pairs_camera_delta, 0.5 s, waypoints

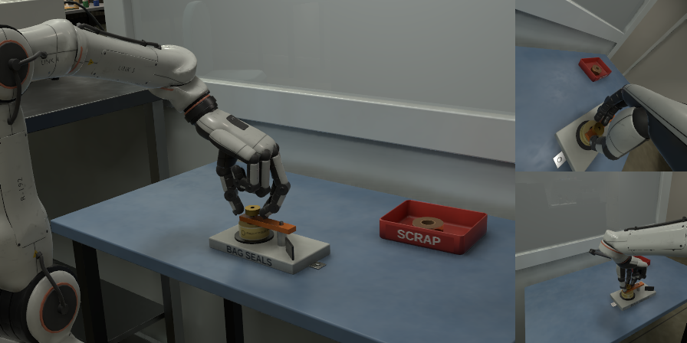R -10 64 1395, 5 96 29, 96 4 -27, 33, tips 22 39 177, 34 94 178, 9 94 178, -14 58 93, -31 57 83. Base. Camera 569, -5 -95 -30

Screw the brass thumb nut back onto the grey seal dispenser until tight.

position x=-1 y=-1 z=-1 rotation rx=-1.4 ry=-40.7 rz=-12.8 grip=+1 thumb thumb_x=+0 thumb_y=+0 thumb_z=+0 index index_x=+0 index_y=+0 index_z=+0 middle middle_x=+0 middle_y=+0 middle_z=+0 ring ring_x=+0 ring_y=+0 ring_z=+0 little little_x=+1 little_y=-1 little_z=+2 | base forward=+0 left=+0 turn_left=+0.0
